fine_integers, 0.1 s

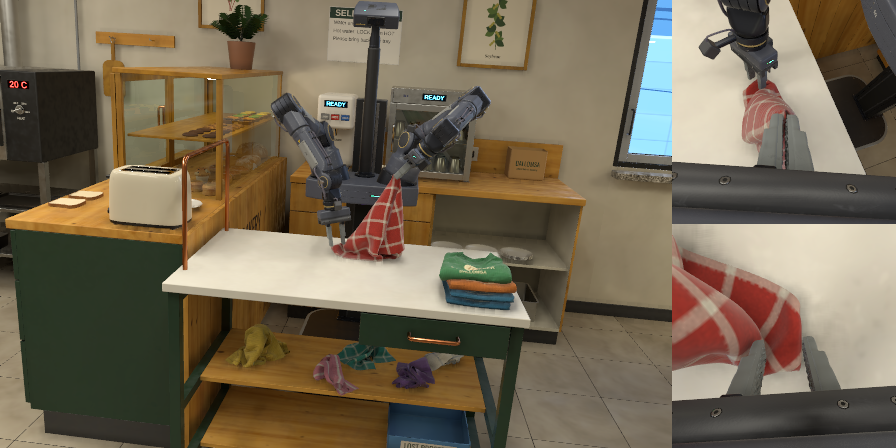R 481 -48 824, 6 18 -98, 44 -89 -14, 35. L 482 150 1084, -24 -63 -74, -93 36 0, 3. Base. Camera 2503 169 1452, -96 -11 -27, -13 99 6
48095,-4771,82353,-28987,-6580,-1544,3468,48235,15032,108444,13993,-20497,5430,258,0,0,0

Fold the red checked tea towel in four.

48031,-4781,81078,-28991,-6550,-1569,3468,48217,15035,108456,13990,-20495,5430,564,1,-19,-1
